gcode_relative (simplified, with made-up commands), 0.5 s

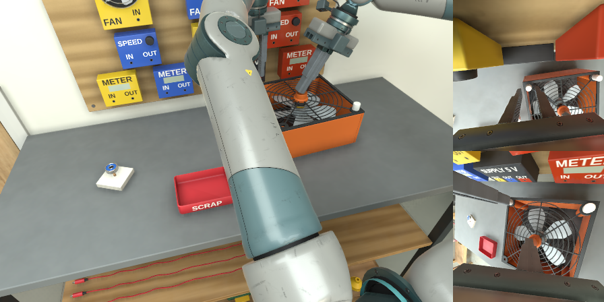R 655 1 137, -2 47 -88, 5 -88 -47, 0. L 752 106 153, -1 0 -100, 5 -100 0, 35. Base. Camera 3 355 546, 74 -15 -66, -24 -97 -5

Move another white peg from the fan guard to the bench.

T2 G91 G1 X-0.6 Y0.5 Z-8.0
